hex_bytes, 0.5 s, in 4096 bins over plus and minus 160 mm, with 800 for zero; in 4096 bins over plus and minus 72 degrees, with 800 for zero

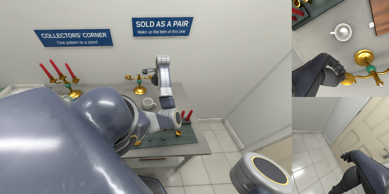R 493 471 -151, 0 100 0, 82 0 57, 96, tips 15 -12 123, 21 106 124, 4 106 125, -13 107 122, -28 104 102. L 53 479 645, -25 49 83, -25 -86 44, 0, tips 15 -40 124, 24 -52 126, 6 -55 125, -10 -42 56, -22 -41 51. Base. Head 55 46. Camera 663, 0 72 69, 100 0 0

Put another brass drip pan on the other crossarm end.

8098007FD8008008000008008008008008008008008008008008008008008008006D0930A91800800800FFF800800800800800800800800800800800800800800800800800800800800
